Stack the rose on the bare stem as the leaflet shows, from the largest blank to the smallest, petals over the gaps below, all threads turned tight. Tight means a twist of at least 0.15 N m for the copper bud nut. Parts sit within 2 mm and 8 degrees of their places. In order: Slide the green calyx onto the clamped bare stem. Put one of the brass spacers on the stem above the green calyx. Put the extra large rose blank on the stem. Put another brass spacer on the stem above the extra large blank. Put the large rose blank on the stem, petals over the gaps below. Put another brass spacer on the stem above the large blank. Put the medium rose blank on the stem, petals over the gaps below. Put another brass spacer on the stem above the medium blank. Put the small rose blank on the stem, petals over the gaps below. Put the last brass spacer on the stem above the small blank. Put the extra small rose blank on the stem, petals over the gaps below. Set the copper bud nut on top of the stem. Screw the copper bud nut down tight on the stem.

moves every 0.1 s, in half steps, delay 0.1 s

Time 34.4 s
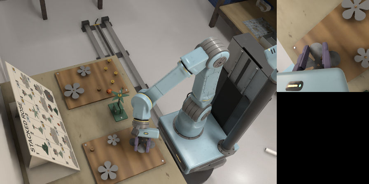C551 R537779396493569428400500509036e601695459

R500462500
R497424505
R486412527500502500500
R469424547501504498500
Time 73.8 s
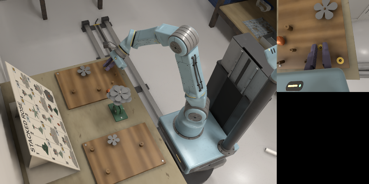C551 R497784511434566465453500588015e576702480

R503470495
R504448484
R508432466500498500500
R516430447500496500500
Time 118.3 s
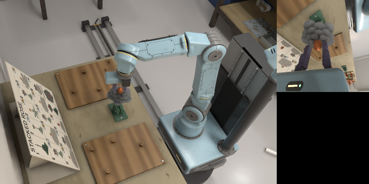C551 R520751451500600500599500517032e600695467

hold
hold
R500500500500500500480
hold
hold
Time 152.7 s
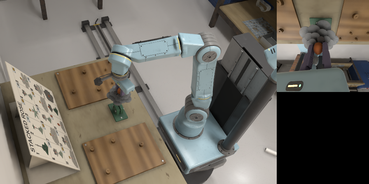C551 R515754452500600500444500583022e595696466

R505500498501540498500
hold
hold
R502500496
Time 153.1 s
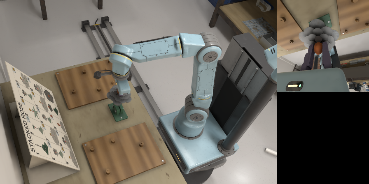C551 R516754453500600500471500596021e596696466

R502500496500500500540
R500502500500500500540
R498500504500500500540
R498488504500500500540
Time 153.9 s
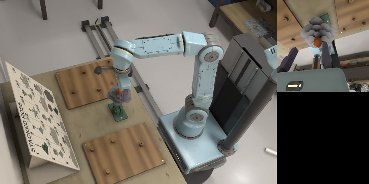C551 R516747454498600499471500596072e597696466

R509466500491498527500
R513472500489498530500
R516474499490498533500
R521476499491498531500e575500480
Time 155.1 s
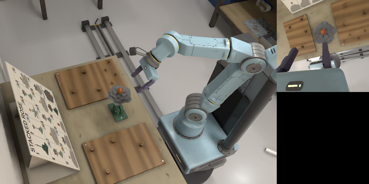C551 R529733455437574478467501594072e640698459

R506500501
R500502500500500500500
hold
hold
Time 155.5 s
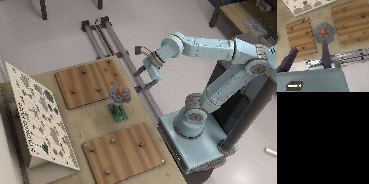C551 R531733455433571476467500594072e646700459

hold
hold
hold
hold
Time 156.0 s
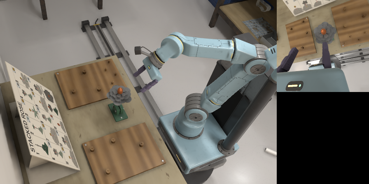C551 R531733455433571476467500594072e645700459

done
